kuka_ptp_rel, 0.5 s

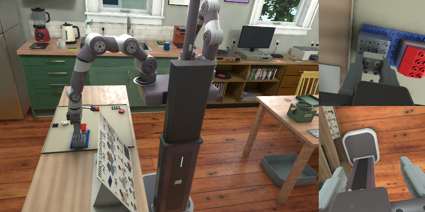R joints -4 -8 27 127 0 34 4, 303 -172 303, 0 0 -100, 0 -100 0, 94. L joints 106 45 27 88 0 20 -22, -52 578 100, 0 1 -100, 100 -10 0, 30. Torso joints 873. Base. Camera -1125 496 866, 82 -28 -50, -28 -96 8

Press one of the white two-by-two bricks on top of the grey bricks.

R: PTP_REL {A1 0.07, A2 0.01, A3 0.02, A4 0.01, A5 0.02, A6 -0.03, A7 -0.09}
L: PTP_REL {A1 -0.07, A2 3.57, A3 0.61, A4 -2.35, A5 0.04, A6 -1.84, A7 0.03}
L: GRIP(0.0)
